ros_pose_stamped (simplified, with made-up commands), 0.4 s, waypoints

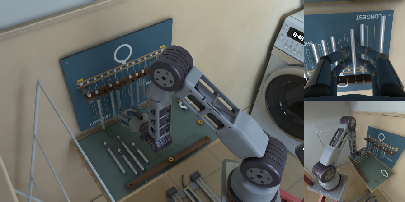R 800 -274 189, 73 -66 -18, 67 74 4, 15, tips 18 -15 146, 18 15 146, -18 15 146, -18 -15 146. Base. Camera 505 582 1165, 14 -69 -71, -98 -19 -1
pose: {position: {x: 0.7999, y: -0.2741, z: 0.1892}, orientation: {x: 0.288, y: 0.712, z: -0.218, w: 0.602}}
gripper: {position: 0.0145}
thumb: {thumb_x: 0.0184, thumb_y: -0.0154, thumb_z: 0.1460}
index: {index_x: 0.0184, index_y: 0.0151, index_z: 0.1458}
middle: {middle_x: -0.0184, middle_y: 0.0151, middle_z: 0.1460}
ring: {ring_x: -0.0184, ring_y: -0.0150, ring_z: 0.1460}
base: {forward: 0.0000, left: 0.0000, turn_left: 0.000}

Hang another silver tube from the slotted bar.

pose: {position: {x: 0.7702, y: -0.2423, z: 0.1512}, orientation: {x: 0.346, y: 0.817, z: -0.101, w: 0.450}}
gripper: {position: 0.0179}
thumb: {thumb_x: 0.0184, thumb_y: -0.0174, thumb_z: 0.1470}
index: {index_x: 0.0184, index_y: 0.0162, index_z: 0.1461}
middle: {middle_x: -0.0184, middle_y: 0.0161, middle_z: 0.1462}
ring: {ring_x: -0.0184, ring_y: -0.0169, ring_z: 0.1459}
base: {forward: 0.0000, left: 0.0003, turn_left: -0.001}
